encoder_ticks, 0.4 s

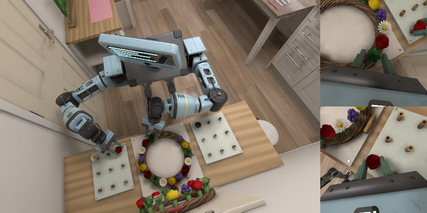R joints 117 73 -65 114 -83 71 -4, 537 -305 47, 40 41 -82, 71 -70 0, 36. L joints 131 6 -79 103 -114 84 62, 510 -111 61, 47 -33 -82, -57 -82 0, 48. Torso joints 252. Base. Camera 741 -23 910, -43 0 -90, 19 98 -10
3382,2880,1309,3351,1103,2859,2001,36,3543,2121,1150,3221,756,2999,2755,48,252,0,0,2048

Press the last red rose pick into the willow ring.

3413,2860,1331,3339,1119,2903,2018,26,3562,2133,1173,3248,781,3024,2765,48,252,0,0,2048
